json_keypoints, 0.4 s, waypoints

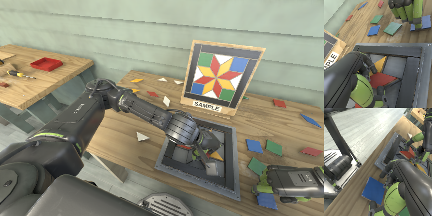R 254 -261 22, -11 0 -99, -10 99 1, 37, tips 15 10 113, 15 82 114, 7 43 74, -10 40 66, -21 39 59. L 316 -64 25, -8 -7 -99, -68 74 0, 19, tips 17 -23 107, 17 -69 108, 6 -45 62, -10 -43 56, -22 -42 51. Base. Camera 97 24 476, 64 23 -73, 33 -94 0
{"right": {"points": [268.0, -260.5, 141.5, 257.3, -289.2, 22.0, 251.3, -232.2, 22.6], "thumb": [14.8, 10.5, 113.1], "index": [14.8, 82.4, 113.7], "middle": [6.6, 43.0, 74.4], "ring": [-9.7, 40.2, 65.9], "little": [-21.0, 39.4, 59.2]}, "left": {"points": [325.6, -55.6, 144.6, 302.9, -49.6, 25.4, 329.4, -78.4, 25.3], "thumb": [17.1, -23.0, 106.8], "index": [17.0, -68.9, 107.8], "middle": [6.4, -45.4, 62.5], "ring": [-10.0, -43.0, 56.3], "little": [-21.9, -41.7, 50.8]}, "base": [0.0, 0.0, 0.000]}

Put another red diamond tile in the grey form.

{"right": {"points": [268.0, -259.7, 141.8, 257.4, -288.5, 22.3, 251.4, -231.5, 22.8], "thumb": [14.7, 10.4, 113.1], "index": [14.9, 82.3, 113.6], "middle": [6.6, 43.0, 74.5], "little": [-20.7, 39.4, 58.9]}, "left": {"points": [324.2, -59.0, 144.4, 306.4, -59.4, 25.1, 323.0, -76.6, 25.1], "thumb": [16.8, -28.1, 104.3], "index": [18.3, -61.4, 105.1], "middle": [6.4, -44.6, 62.8], "ring": [-10.2, -43.2, 56.3], "little": [-21.2, -40.8, 51.2]}, "base": [0.0, 0.1, 0.000]}
